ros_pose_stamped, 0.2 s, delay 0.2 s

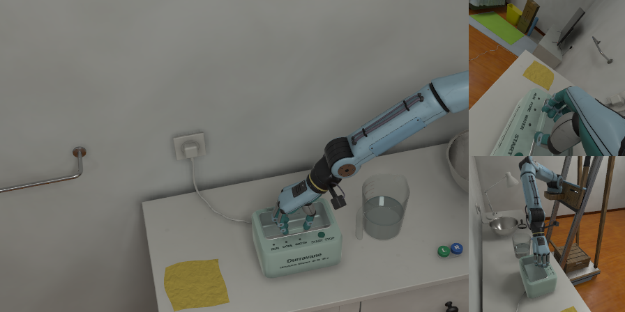R 573 630 139, 0 0 -100, 10 99 0, 35, tips 15 21 124, 21 72 126, 4 70 125, -12 65 122, -28 67 109. Camera -582 925 1554, 71 -10 -70, -20 -98 -7
pose: {position: {x: 0.5728, y: 0.6303, z: 0.1392}, orientation: {x: 0.052, y: 0.999, z: 0.000, w: 0.001}}
gripper: {position: 0.0351}
thumb: {thumb_x: 0.0148, thumb_y: 0.0206, thumb_z: 0.1244}
index: {index_x: 0.0210, index_y: 0.0718, index_z: 0.1258}
middle: {middle_x: 0.0042, middle_y: 0.0696, middle_z: 0.1246}
ring: {ring_x: -0.0123, ring_y: 0.0651, ring_z: 0.1217}
little: {little_x: -0.0277, little_y: 0.0674, little_z: 0.1094}

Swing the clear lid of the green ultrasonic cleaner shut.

pose: {position: {x: 0.5695, y: 0.6306, z: 0.1278}, orientation: {x: 0.052, y: 0.999, z: -0.001, w: 0.001}}
gripper: {position: 0.0204}
thumb: {thumb_x: 0.0153, thumb_y: 0.0237, thumb_z: 0.1235}
index: {index_x: 0.0210, index_y: 0.0688, index_z: 0.1248}
middle: {middle_x: 0.0041, middle_y: 0.0694, middle_z: 0.1246}
ring: {ring_x: -0.0124, ring_y: 0.0650, ring_z: 0.1217}
